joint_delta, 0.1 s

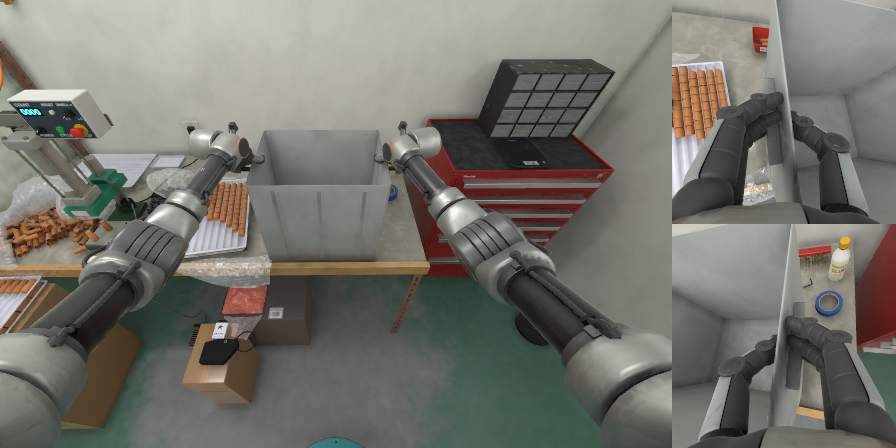R joints 60 3 -37 41 33 -48 105, 903 -164 1117, 68 25 -69, 17 -97 -17, 1, tips 0 -9 145, 23 10 147, 0 10 147, -23 28 146. L joints 59 13 -33 46 39 -50 97, 898 274 1118, 68 -23 -69, -16 -97 17, 1, tips 0 9 144, 23 -9 147, 0 -9 147, -23 -28 146. Torso joints 925. Base. Head 0 48. Camera 128 0 1654, 67 0 -74, 0 -100 0

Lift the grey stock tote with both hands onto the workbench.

R502499501494508502493502t500498500i500502500m500502500r500502500 L501498500496503502497502t500502500i500498500m500498500r500498500 B500500500 E501500
